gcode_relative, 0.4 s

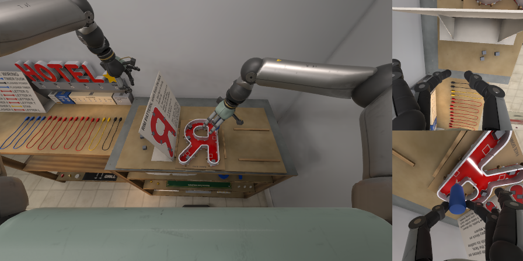R 562 -112 194, 17 20 -97, -69 72 3, 28, tips 0 -24 144, 23 77 145, 0 22 147, -23 78 145. L 686 324 314, 13 -15 -98, -99 4 -13, 25, tips 0 22 145, 23 -102 129, 0 -20 147, -23 -103 129. Base. Head 0 55. Camera 130 0 729, 57 0 -82, 0 -100 0

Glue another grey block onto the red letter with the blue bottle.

T1 G91 G1 X-0.4 Y0.9 Z0.3 A0.0 B0.0 C0.0 S13.8
T2 G91 G1 X-72.1 Y-2.7 Z-87.4 A-1.1 B-0.7 C5.1 S24.9
